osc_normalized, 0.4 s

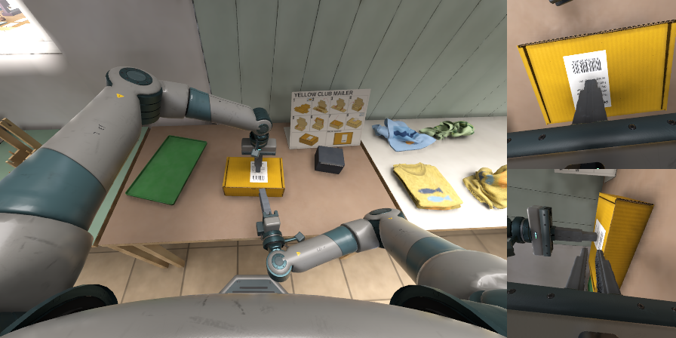R 468 -34 937, 98 15 -14, -14 0 -99, 16. L 607 -20 914, 1 0 -100, 2 100 0, 0. Base. Head 0 53. Camera 128 -1 1546, 60 0 -80, 0 -100 0

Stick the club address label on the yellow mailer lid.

[-0.001, 0.002, 0.001, 0.001, -0.007, -0.002, 0.75, 0.000, -0.002, -0.014, 0.000, 0.000, 0.000, 1.00, 0.000, 0.000, 0.000, 0.000, 0.000]
